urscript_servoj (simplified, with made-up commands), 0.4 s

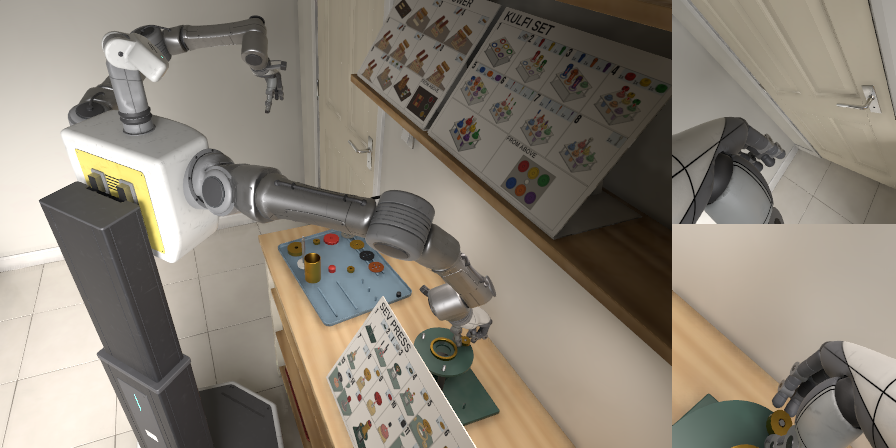R joints -21 100 -34 83 -122 4 -117, 319 -749 117, -1 0 -100, 83 -56 0, 27, tips 15 30 134, 25 73 135, 7 73 136, -11 43 71. L joints 97 47 -71 91 -112 93 -97, 661 82 488, 0 0 -100, -94 -35 0, 104, tips 9 10 133, 25 -112 135, 6 -113 135, -11 -113 131. Torso joints 924. Base. Camera -555 -843 1083, 70 39 -59, 49 -87 1
right: servoj([-0.3723, 1.7440, -0.6020, 1.4429, -2.1379, 0.0719, -2.0353])
right: rq_move(189)
right: set_thumb([0.015, 0.030, 0.134])
right: set_index([0.025, 0.073, 0.135])
right: set_middle([0.007, 0.073, 0.136])
right: set_ring([-0.011, 0.043, 0.071])
left: servoj([1.6965, 0.8228, -1.2359, 1.5960, -1.9584, 1.6253, -1.6964])
left: rq_move(0)
left: set_thumb([0.009, 0.010, 0.133])
left: set_index([0.025, -0.112, 0.135])
left: set_middle([0.006, -0.113, 0.135])
left: set_ring([-0.011, -0.113, 0.131])
set_torso([0.924])
set_base([0.000, 0.000, 0.0000])

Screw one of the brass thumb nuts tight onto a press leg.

right: servoj([-0.0002, 1.7925, -1.0566, 1.4330, -2.2515, -0.0688, -1.9345])
right: rq_move(185)
right: set_thumb([0.015, 0.028, 0.134])
right: set_middle([0.007, 0.074, 0.136])
left: servoj([1.6968, 0.8237, -1.2355, 1.5975, -1.9577, 1.6259, -1.6958])
set_base([0.000, 0.000, -0.0001])
